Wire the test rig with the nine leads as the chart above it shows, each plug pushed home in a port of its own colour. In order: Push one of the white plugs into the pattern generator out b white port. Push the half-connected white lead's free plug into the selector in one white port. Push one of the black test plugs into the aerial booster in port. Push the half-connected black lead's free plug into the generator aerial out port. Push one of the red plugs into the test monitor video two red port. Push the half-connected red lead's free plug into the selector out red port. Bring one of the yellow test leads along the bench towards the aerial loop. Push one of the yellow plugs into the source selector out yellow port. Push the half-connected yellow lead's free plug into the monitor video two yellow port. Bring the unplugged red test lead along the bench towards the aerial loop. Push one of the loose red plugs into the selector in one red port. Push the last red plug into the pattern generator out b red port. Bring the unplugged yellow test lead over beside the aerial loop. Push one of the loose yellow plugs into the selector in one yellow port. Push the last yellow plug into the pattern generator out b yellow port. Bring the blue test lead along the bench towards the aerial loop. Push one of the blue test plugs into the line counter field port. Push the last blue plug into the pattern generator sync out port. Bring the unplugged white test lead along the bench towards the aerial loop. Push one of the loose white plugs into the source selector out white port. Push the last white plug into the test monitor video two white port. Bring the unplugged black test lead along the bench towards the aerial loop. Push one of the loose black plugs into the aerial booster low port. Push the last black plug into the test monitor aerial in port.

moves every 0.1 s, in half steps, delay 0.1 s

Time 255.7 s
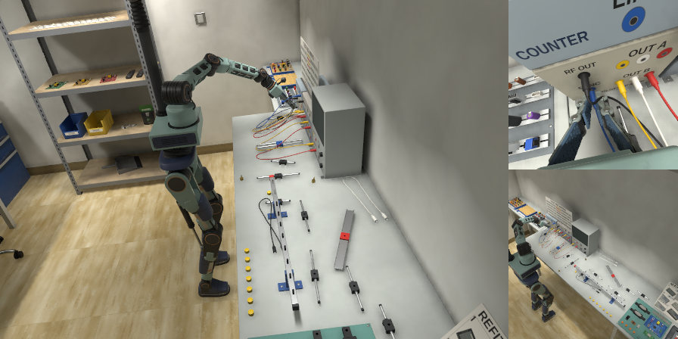C533 R536731776565576504505500400011e426641727

R528496503
R530494503501498496500
R527494501
R523496502
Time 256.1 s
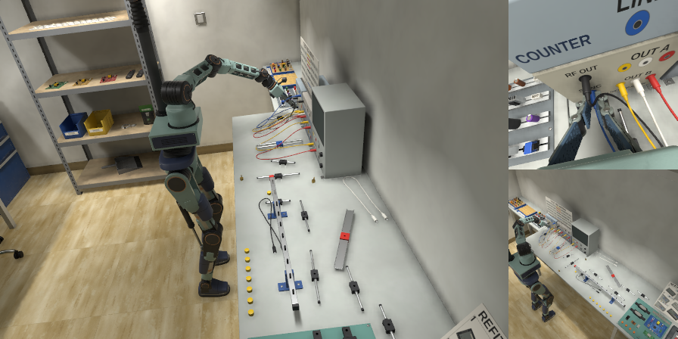C533 R538731776566575503506500400011e428642726

R515496500
R504498501499500498500
R500498500500500500500
R498498499
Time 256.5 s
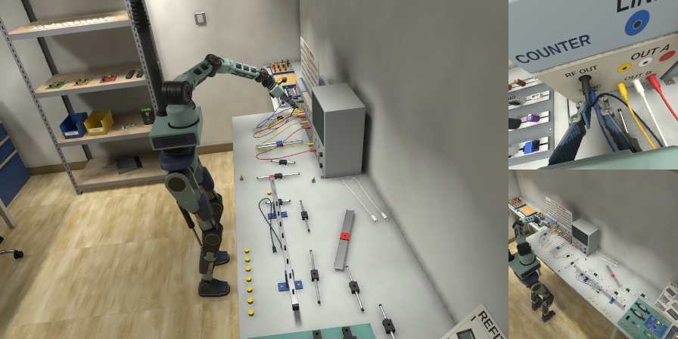C533 R538731776566575504505500400011e427641726

hold
hold
R498498499499500502510
R498498499499500502509
hold
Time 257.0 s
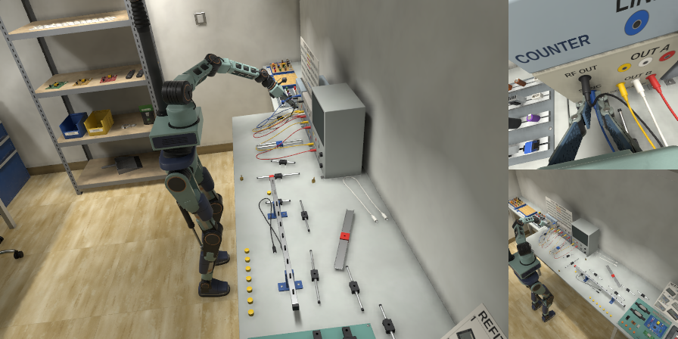C533 R537731776566575504506500400012e427641726

hold
R498500501
R483488498
R467474498500500500506
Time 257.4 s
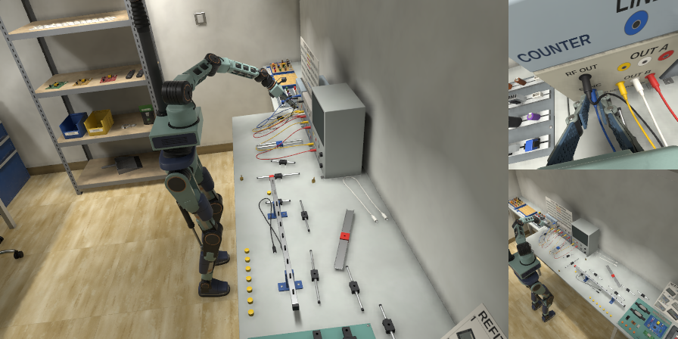C533 R537730776565576504506500400020e427640726

R454448499
R454426498
R468398498
R486382495496500501500
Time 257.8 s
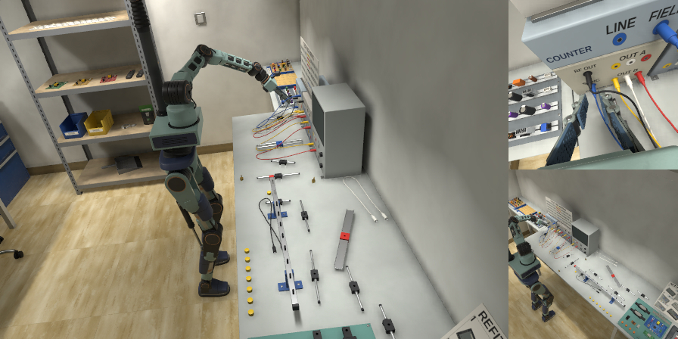C533 R527718776565576504506500400026e417629728

R497376480495494503500e488406476
R493386458494484508500e494386460
R490426422494470510500
R486462390495458512500
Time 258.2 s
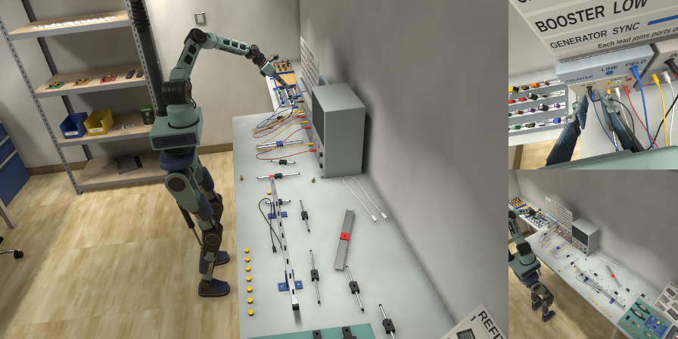C533 R526693769562578508515498401026e414607723

R479488379495452512500
R479496386497452511500
R481500402498458509500e577418366
R487498417500466506500e562446383
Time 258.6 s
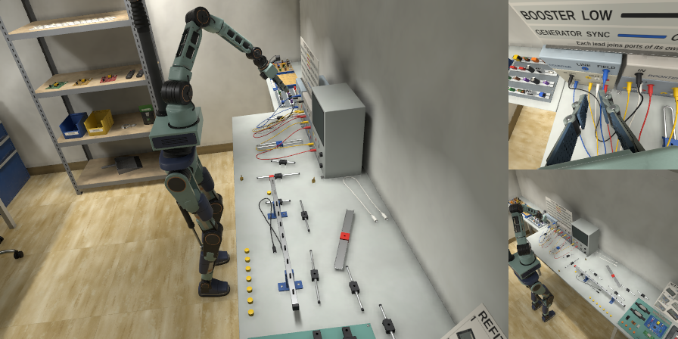C533 R521690744551582525548497412026e426577697

R487500427500470506500e558464388
R489500433500472506500
R491500432501472504500
R492500436501472504500
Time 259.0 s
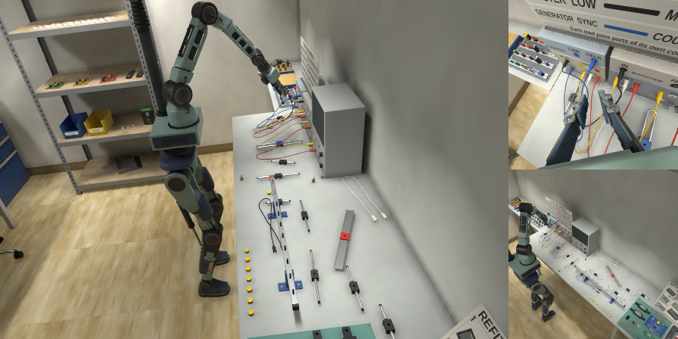C533 R518690728541584535566499425026e438568672

R492498436503474503500e534494398
R489502433502472501500e528500400
R488504429504470501500e524506395
R488506422504468501500e519510398
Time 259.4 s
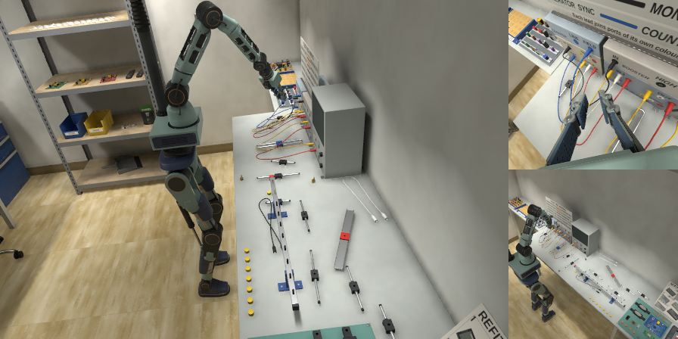C533 R516690714532584544580500440026e446566649

R488514422506462500500e521520406
R488536422506454498500e536540402
R491556432507450496500e552560404
R495570456507456496500
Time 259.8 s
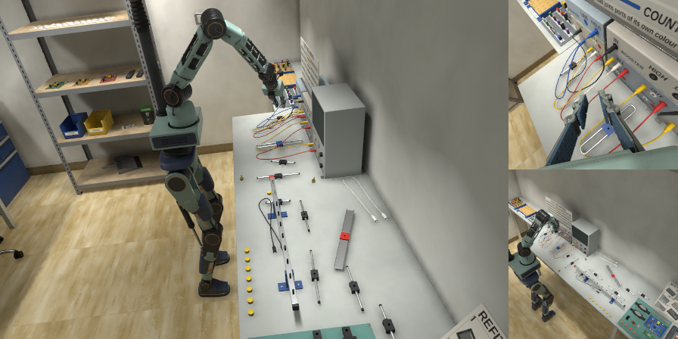C533 R513696697518582555594502467026e452571627

R496574476503462497500
R498560492501474498500
R498540499501484498500
R499518498499494498500
